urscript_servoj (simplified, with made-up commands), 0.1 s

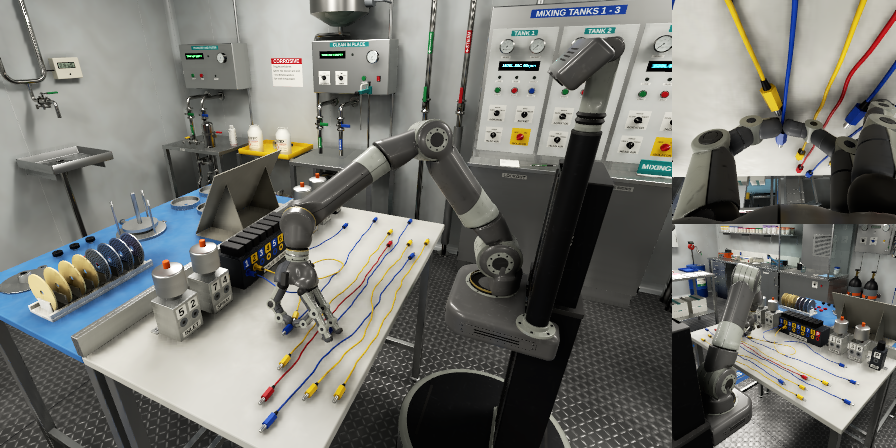R joints -12 29 29 96 -10 57 -165, 505 408 13, -7 33 -94, -100 -6 6, 0, tips 0 -15 158, 30 115 165, 0 9 160, -30 114 166. Torso joints 600. Base. Camera 48 1048 668, 41 -81 -42, -90 -45 -2
servoj([-0.2111, 0.5141, 0.5053, 1.6773, -0.1676, 1.0032, -2.8777])
rq_move(255)
set_thumb([0.000, -0.015, 0.158])
set_index([0.030, 0.115, 0.165])
set_middle([0.000, 0.009, 0.160])
set_ring([-0.030, 0.114, 0.166])
set_torso([0.600])
set_base([0.000, 0.000, 0.0000])

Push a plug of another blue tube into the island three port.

servoj([-0.1916, 0.4632, 0.5160, 1.6680, -0.1589, 1.0454, -2.8703])
set_thumb([0.000, -0.013, 0.157])
set_index([0.030, 0.114, 0.166])
set_middle([0.000, 0.006, 0.158])
set_ring([-0.030, 0.107, 0.170])
set_base([0.000, 0.000, -0.0001])
